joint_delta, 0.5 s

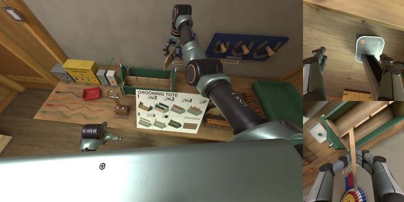R joints 71 -6 36 1 -101 -45, 714 -165 295, 9 6 -99, 63 77 10, 3, tips 0 -11 145, 12 9 146, -12 9 146. L joints -31 6 128 5 -96 94, 251 255 29, 0 0 -100, 0 -100 0, 126, tips 0 75 145, 12 -74 147, -12 -74 147. Torso joints 837. Base. Camera 120 -4 742, 50 -3 -87, -6 -100 0

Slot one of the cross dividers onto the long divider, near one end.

R389433613448454314497t500520490i500482491m500484492 L500500500500500500500
